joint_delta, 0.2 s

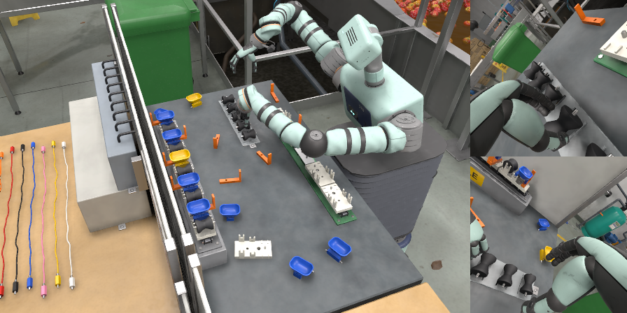R joints 141 100 -94 123 -125 104 -144, 492 -306 1045, 0 1 -100, 95 -30 0, 66, tips 13 0 104, 18 78 105, 3 79 105. L joints 107 16 -62 64 118 -76 -1, 541 -179 898, 0 0 -100, -1 100 0, 37, tips 13 -15 104, 18 -64 106, 3 -64 105. Torso joints 120. Base. Camera 967 1043 1904, -22 -70 -68, -95 32 -2

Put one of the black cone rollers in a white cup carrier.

R500500500500500500500501t500500500i500501500m500500500 L484496496503485512493501t500500500i500500500m500500500 B500500500
